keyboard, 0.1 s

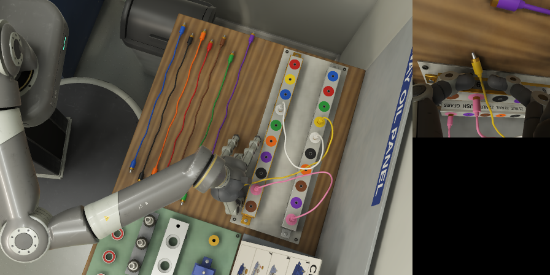R 98 1395 193, 37 93 0, 14 -5 99, 19, tips 0 -22 158, 30 124 157, 0 20 160, -30 124 157. Base. Camera 1408, 0 97 23, 100 0 0

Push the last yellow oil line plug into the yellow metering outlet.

> x5 thumb 0 5 0 middle 0 -4 0
